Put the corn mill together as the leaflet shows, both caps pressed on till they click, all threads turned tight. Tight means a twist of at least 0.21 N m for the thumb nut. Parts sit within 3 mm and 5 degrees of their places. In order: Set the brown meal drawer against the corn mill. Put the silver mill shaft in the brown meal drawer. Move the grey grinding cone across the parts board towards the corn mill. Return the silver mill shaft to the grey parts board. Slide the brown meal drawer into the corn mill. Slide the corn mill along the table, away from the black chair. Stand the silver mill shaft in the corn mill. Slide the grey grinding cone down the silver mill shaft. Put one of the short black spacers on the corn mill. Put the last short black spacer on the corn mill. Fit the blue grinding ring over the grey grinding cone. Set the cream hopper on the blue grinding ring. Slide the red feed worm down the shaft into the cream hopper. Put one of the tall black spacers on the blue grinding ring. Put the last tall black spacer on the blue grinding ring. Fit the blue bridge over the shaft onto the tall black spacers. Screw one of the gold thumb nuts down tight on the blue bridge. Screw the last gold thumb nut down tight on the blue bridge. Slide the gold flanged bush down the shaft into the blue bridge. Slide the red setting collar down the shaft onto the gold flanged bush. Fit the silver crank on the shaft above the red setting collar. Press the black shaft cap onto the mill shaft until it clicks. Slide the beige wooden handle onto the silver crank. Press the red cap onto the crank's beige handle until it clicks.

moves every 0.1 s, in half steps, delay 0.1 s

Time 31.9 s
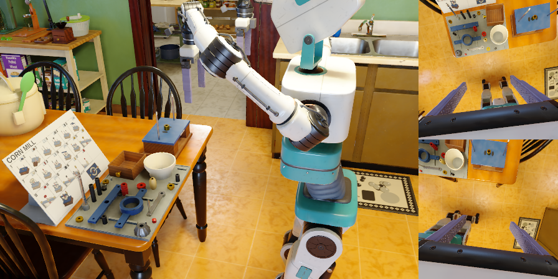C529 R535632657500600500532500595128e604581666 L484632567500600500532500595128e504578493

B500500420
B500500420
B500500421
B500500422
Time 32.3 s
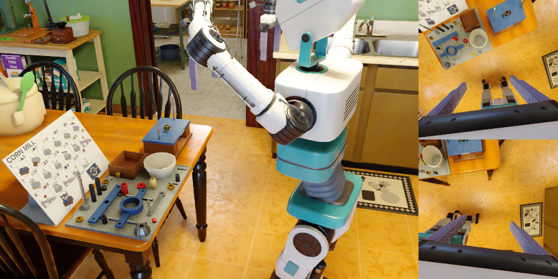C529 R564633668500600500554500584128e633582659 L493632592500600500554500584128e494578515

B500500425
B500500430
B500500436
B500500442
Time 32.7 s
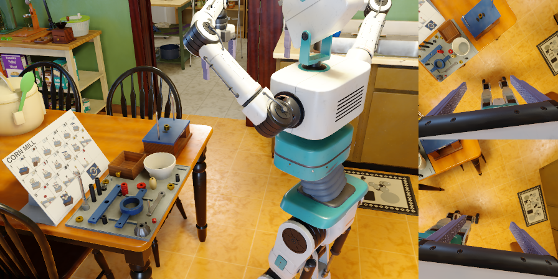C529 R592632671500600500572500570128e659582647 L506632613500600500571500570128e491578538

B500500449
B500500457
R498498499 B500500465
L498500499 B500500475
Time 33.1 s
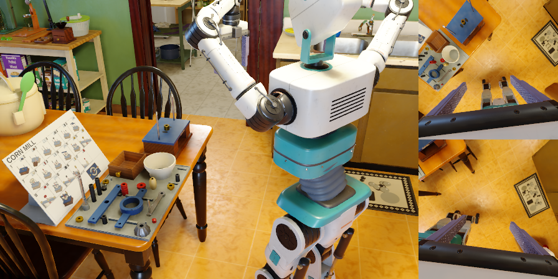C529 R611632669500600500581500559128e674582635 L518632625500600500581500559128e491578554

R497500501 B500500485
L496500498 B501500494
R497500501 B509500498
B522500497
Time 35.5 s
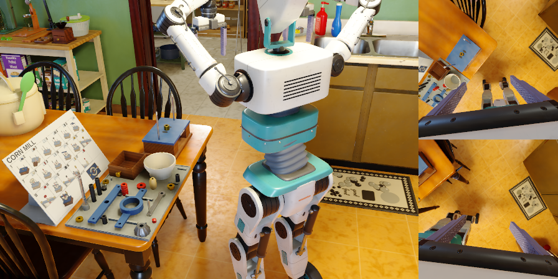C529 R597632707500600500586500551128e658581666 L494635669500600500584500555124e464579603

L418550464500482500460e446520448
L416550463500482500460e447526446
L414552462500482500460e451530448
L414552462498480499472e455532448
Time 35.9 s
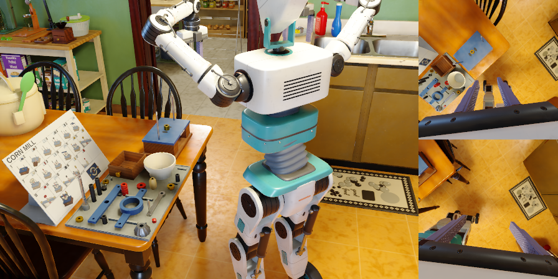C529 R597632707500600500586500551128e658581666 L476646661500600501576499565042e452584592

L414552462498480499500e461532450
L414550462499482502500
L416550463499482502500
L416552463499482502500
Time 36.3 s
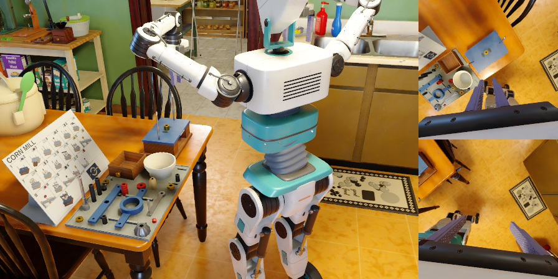C529 R597632707500600500586500551128e658581666 L457657653500600500565500576025e443591580

L414552462499482502500
L414552462500480500500e479532454
L414550462500480500500
L416552463499482502500e481546463
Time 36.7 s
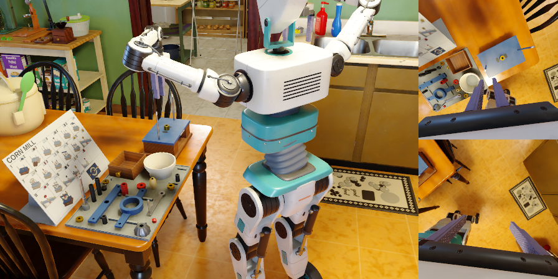C529 R597632707500600500586500551128e658581666 L439669644501600500554499584025e437599570

L418558464499482502500
L423564466499480502500
L436574472501484503500
L449586478502492501500
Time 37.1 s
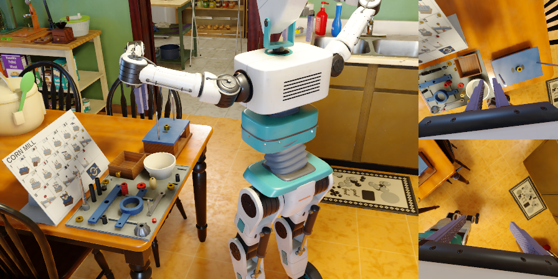C529 R597632707500600500586500551128e658581666 L422682636500600500541500591025e433609563

L460596482500494500500
L465600485499492502500
L471596487501494503500
L473588488502494501500
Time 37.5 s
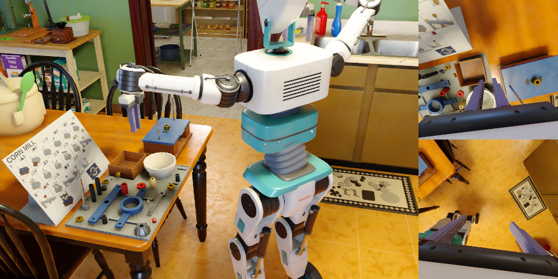C529 R597632707500600500586500551128e658581666 L413703632500600499536500593025e432617562

L478568490
L485546495500498500500
L492522499
hold
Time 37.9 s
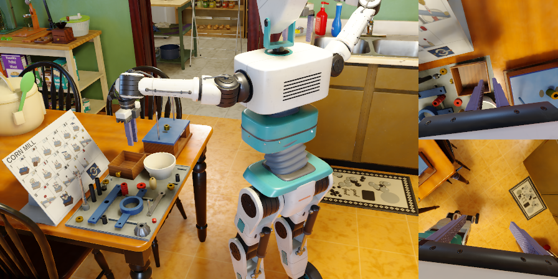C529 R597632707500600500586500551128e658581666 L409716631501600500534500594025e431622564

hold
hold
hold
L502520501502498501500
L502542501
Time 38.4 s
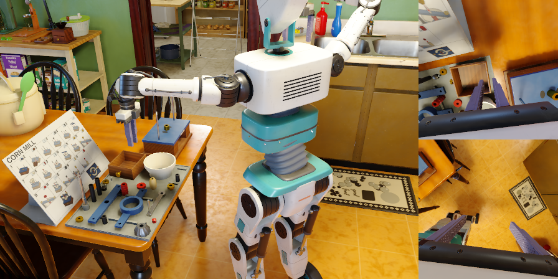C529 R597632707500600500586500551128e658581666 L409717630500600500534500594025e431623564

L500552500
L499550502
L502540501
L500526500
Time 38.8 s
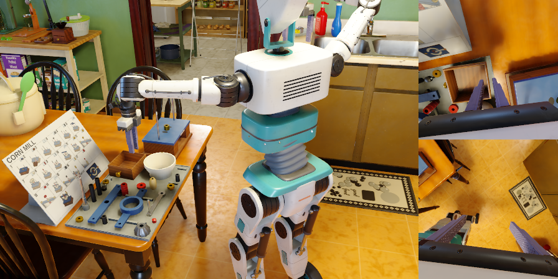C529 R597632707500600500586500551128e658581666 L409727631500600500533500594025e431626567

L500512500
L500504500
hold
L500500500500500500476
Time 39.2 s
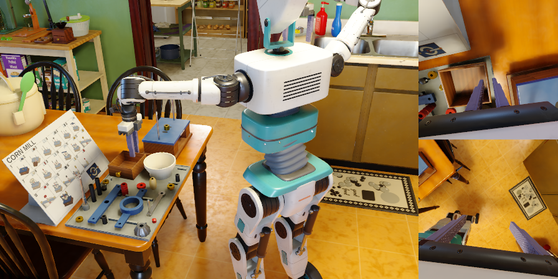C529 R597632707500600500586500551128e658581666 L409730631500600500533500594025e431628568

hold
hold
hold
hold
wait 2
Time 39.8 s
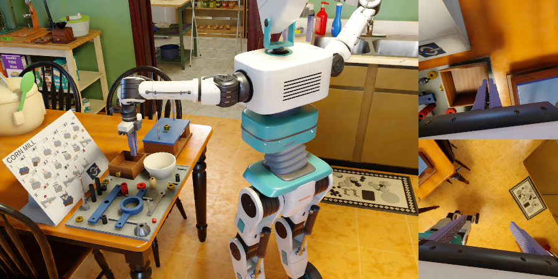C529 R597632707500600500586500551128e658581666 L409730631500600500533500594006e431628568

hold
L500476500
L502448501
L506418501500502500500
L512402503497506501500
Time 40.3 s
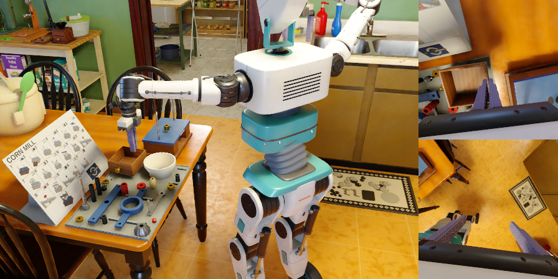C529 R597632707500600500586500551128e658581666 L409723631500600501533499594006e431626565

L522396505497512501500
L531396509498516499500e504466486
L539398510500520500500e505464489
L545398511500522500500
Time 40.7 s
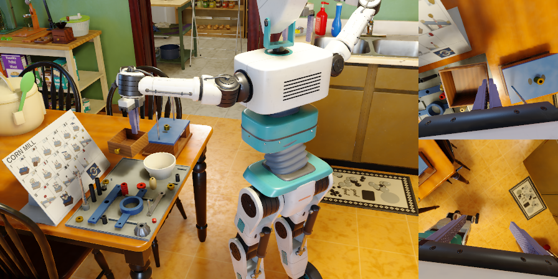C529 R597632707500600500586500551128e658581666 L415701632500600501542500591006e431620560

L547400512498522499500
L548400514498522499500
L548404514498524499500
L553414514498526499500e508464517
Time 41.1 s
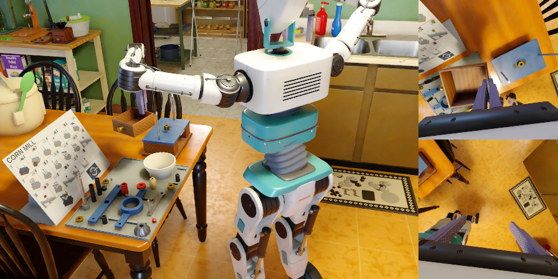C529 R597632707500600500586500551128e658581666 L425679635499600501557500582006e432613560

L561448516500530500500e507470518
L571482518500534500500
L574498521498538499500
L575500522498538499500
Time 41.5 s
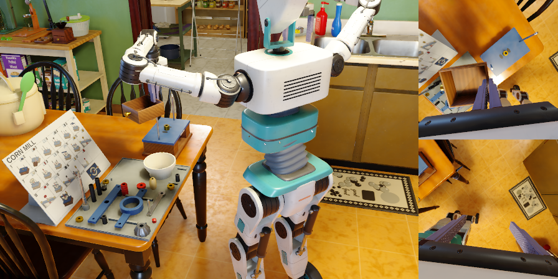C529 R597632707500600500586500551128e658581666 L439670639499600501575500566006e434608563

L577500523501536498500
L576500520501536498500e507484534
L576500520500538500500e510480537
L576500520500538500500
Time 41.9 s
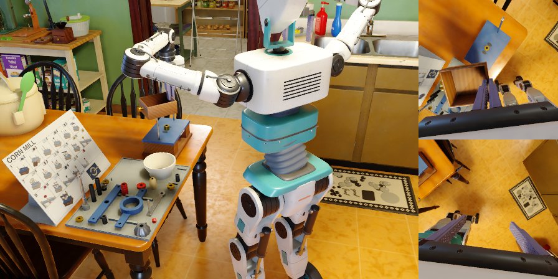C529 R597632707500600500586500551128e658581666 L455670644500600500590500543006e435605570

L572506520500538500500
L566516518500536500500
L568538519500534500500
L570560520500530500500e513508556
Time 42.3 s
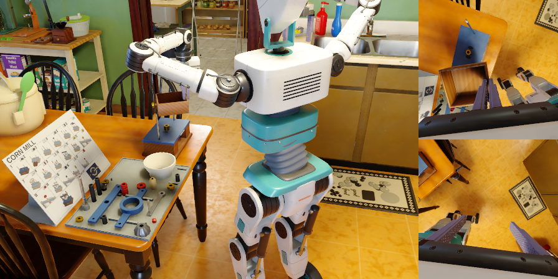C529 R597632707500600500586500551128e658581666 L471673648500600501599500516006e437603580

L564580519500528500500e513516556
L556590516500526500500e511528555
L551594513500526500500e514536558
L550594515501526498500e516538557
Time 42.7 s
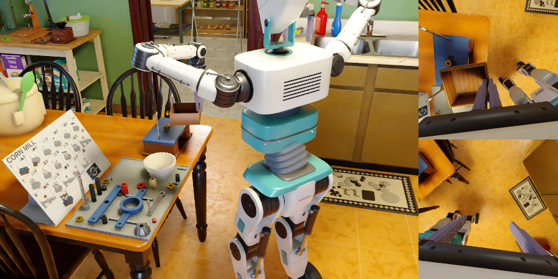C529 R597632707500600500586500551128e658581666 L484691652500600500600500494006e439607592

L545598513501522498500e518542554
L536600512502518501500
L526600509502512501500
L519594506502508501500
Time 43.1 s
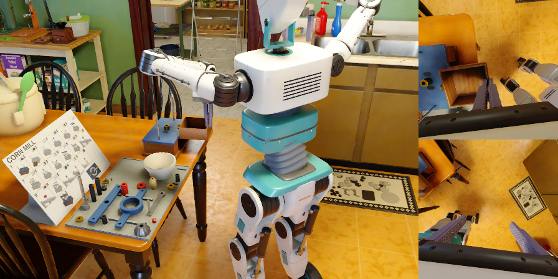C529 R597632707500600500586500551128e658581666 L494712655500600500598500478006e443616604

L514574504502506501500
L511554500500506496500
L504530500
hold
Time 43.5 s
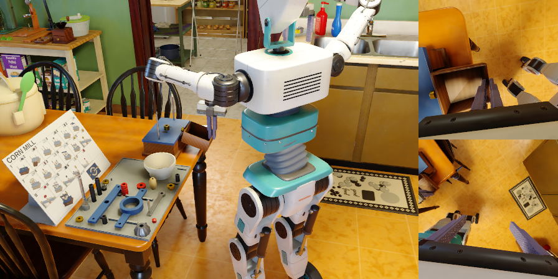C529 R597632707500600500586500551128e658581666 L496726656498600500597502474009e446626611

L502502501
hold
hold
L500500500495500498500
L498500499492500499500
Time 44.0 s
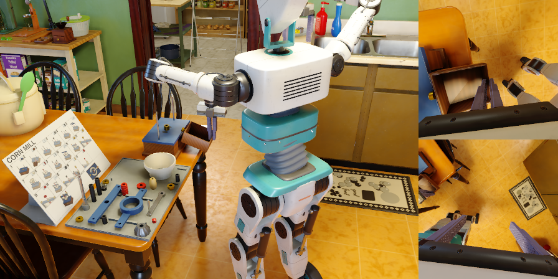C529 R597632707500600500586500551128e658581666 L496727656499600501597501474009e446627611

L498502499489500500500
L496502498489500500500
L496502498492500499500e506498507
L495502498492500499500e506496507
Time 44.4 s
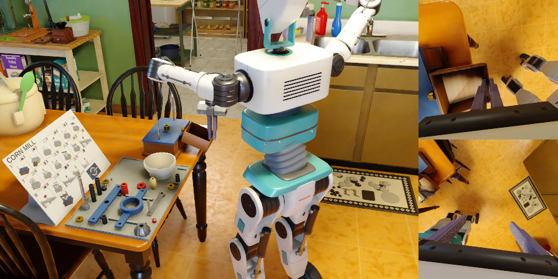C529 R597632707500600500586500551128e658581666 L496727656498600494597501475009e448627613

L494502499489500500500
L494502499489500500500
L496502500489498500500
L494500499489500500500
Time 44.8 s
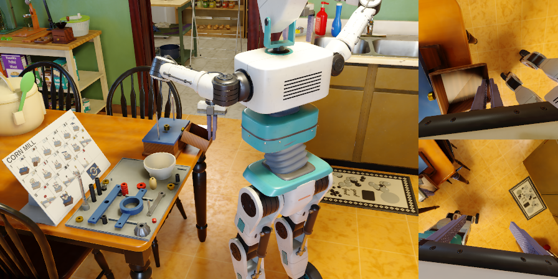C529 R597632707500600500586500551128e658581666 L496727655496599487597500475009e451627616

L494500499492500499500
L494502499492500499500
L494502499489498500500
L492500499489498500500
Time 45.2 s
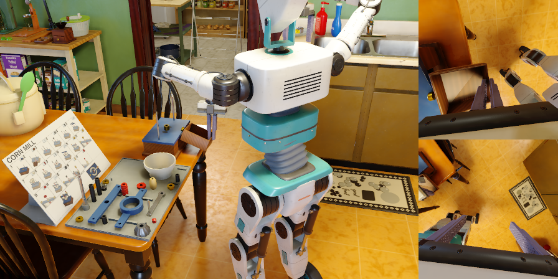C529 R597632707500600500586500551128e658581666 L495727655496598481597500475010e453627618

L494500499491500500500
L492502499491500500500
L489502500491498500500
L484502502492498499500
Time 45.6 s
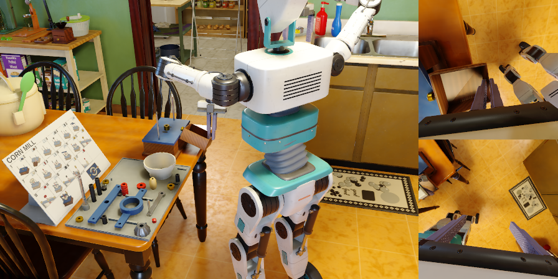C529 R597632707500600500586500551128e658581666 L495727655494596474597500476010e455629621

L479502504
L469502506
L449502513
L427502518
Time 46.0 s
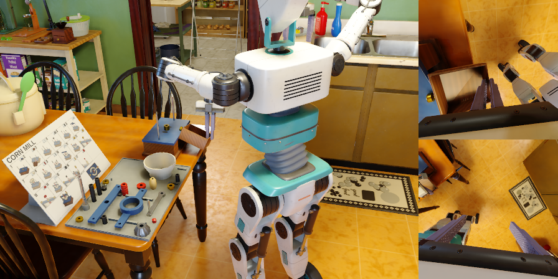C529 R598632707500600500586500551128e658581666 L493727655496596471597497478010e455630621

L403504523
L386504531
L390502533
L414500526501504503500e492500492
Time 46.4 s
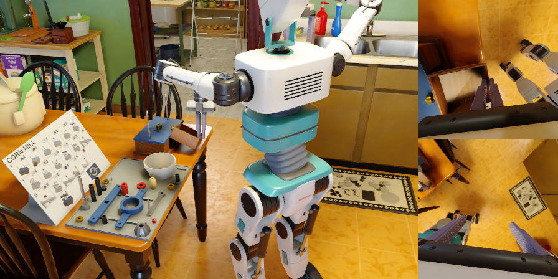C529 R597632707500600500586500551128e658581666 L480727658496595470598497478011e453631618

L435502520e497496497
L434502521
L437502519
hold
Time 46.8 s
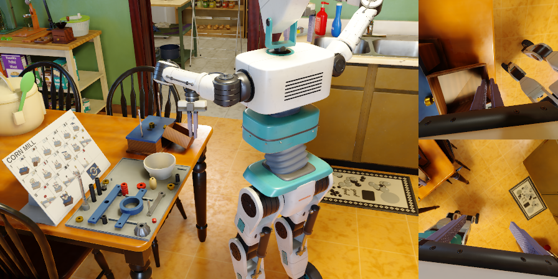C529 R598632707500600500586500551128e658581666 L472728661498595470598495478011e452632617

L482500505
L481498505
L481500505501502503510
L481500505501502503506
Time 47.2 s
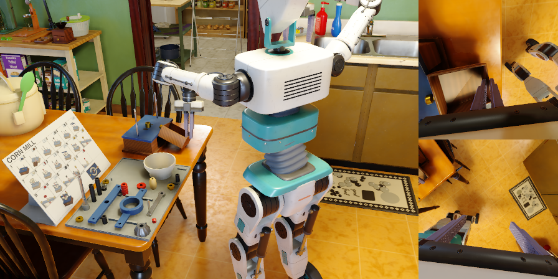C529 R597632707500600500586500551128e658581666 L469728662496595470597498478010e452631617

hold
hold
hold
hold
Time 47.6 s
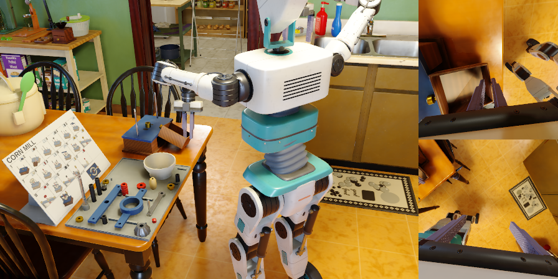C529 R597632707500600500586500551128e658581666 L468729662495595470597498478018e452631617

L488496503502502501500
L487492505509502500500
L489488506515500500500
L488482508520500498500
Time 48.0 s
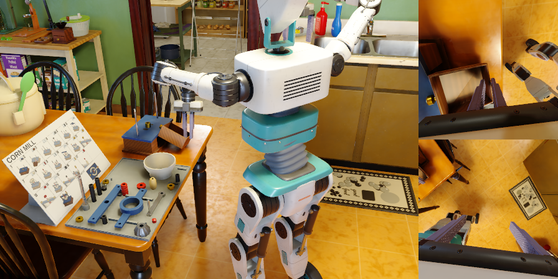C529 R597632707500600500586500551128e658581666 L468728662496596473597497477018e451631616

L490480509523500497500
L489480510523500497500
L492480509523500497500
L502482505520500498500
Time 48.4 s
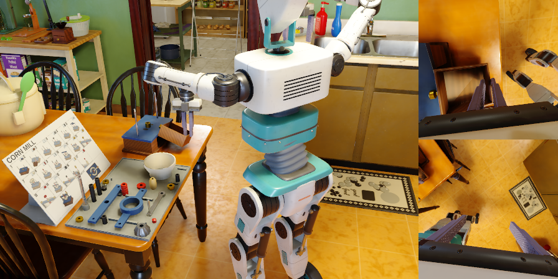C529 R597632707500600500586500551128e658581666 L468725663500599487597497477018e444628607

L517486501518500499483
L540506493
L552526486503500499500
L535548489
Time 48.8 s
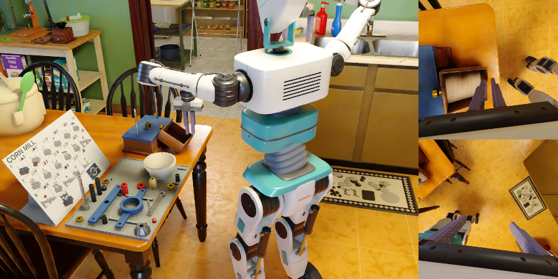C529 R597632707500600500586500551128e658581666 L472724662501600499597499477016e440626602

L510558498e509524515
L488542503
L473516508
L468504508
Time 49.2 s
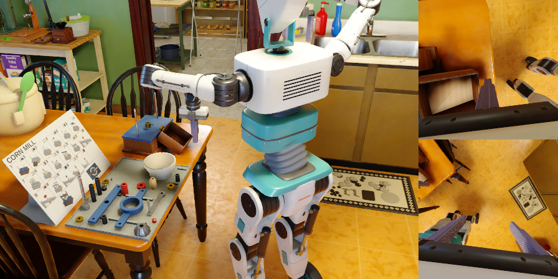C529 R597632707500600500586500551128e658581666 L476734662501600499597499476000e442630605

L470502509
L473500508
L471500507501498503500
L473500508
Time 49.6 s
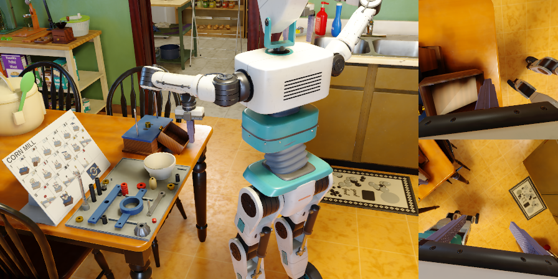C529 R597632707500600500586500551128e658581666 L472734663503600499597497476000e442632604

hold
hold
L481480505
L486458503
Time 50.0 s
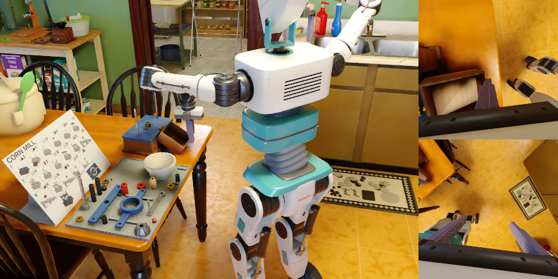C529 R597632707500600500586500551128e658581666 L472734663504600499597496475000e441632603

L483428504
L477408503504496506536e490446478
L459406489
L442416464500498504500
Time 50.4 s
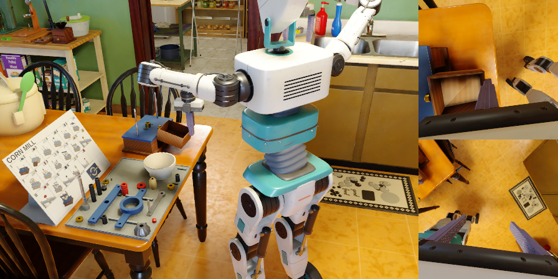C529 R597632707500600500586500551128e658581666 L472721662503600499597497476000e440625600

L424426443
L405436439
L424436439e480472411
L428434434
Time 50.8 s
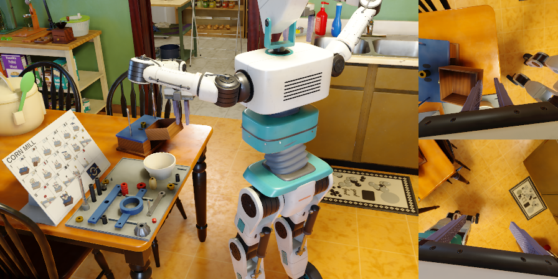C529 R597632707500600500586500551128e658581666 L462703652503600500597497476034e434617584

L431442428498500504500
L432454425
L430470421
L429488419
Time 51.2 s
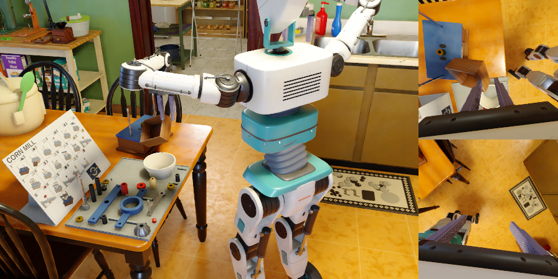C529 R597632707500600500586500551128e658581666 L447691637502600500597498476036e432615563

L429498417
L428504416
L428504416
L429504417499502502500
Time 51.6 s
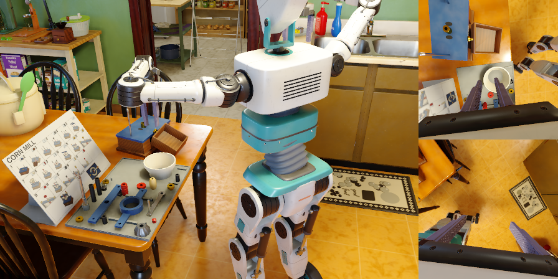C529 R597632707500600500586500551128e658581666 L432690619502600500597498476036e434622544

L429504417
L428504416
L427504418
L429506419
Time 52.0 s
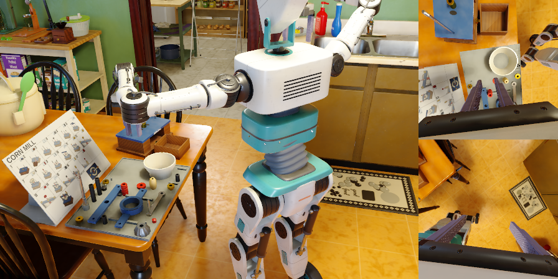C529 R597632707500600500586500551128e658581666 L416691601501600500597499475036e439629529

L429506417497502501500
L429504419e517520477
L429504419e514520482
L429504419
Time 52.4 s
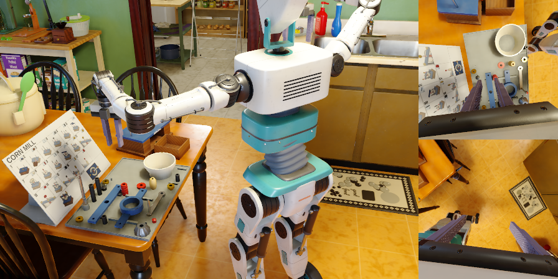C529 R597632707500600500586500551128e658581666 L401692583502600500597498474036e443633522

L427504418
L429506419
L430504421499502502500
L435504428
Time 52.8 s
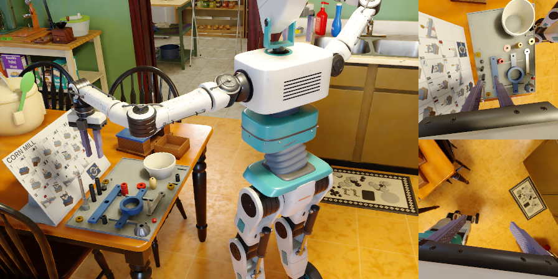C529 R597632707500600500586500551128e658581666 L386693564502600500597498474036e444634520

L450502445
L464502462
L479500482
hold
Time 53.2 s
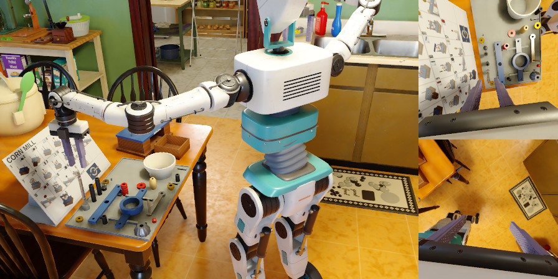C529 R597632707500600500586500551128e658581666 L375694551502600500596498473036e443632523

hold
hold
L503518497499500502500
L507538494500500504500
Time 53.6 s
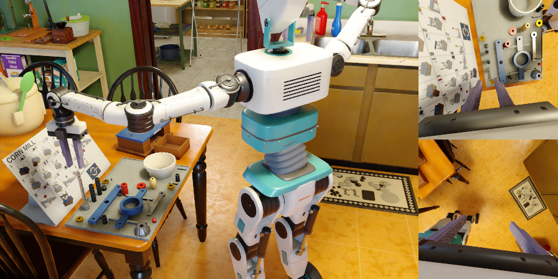C529 R597632707500600500586500551128e658581666 L374693551501600500596499473036e442632523

L506548496
L503548499e503510497
L500548500e499510502
L500546500
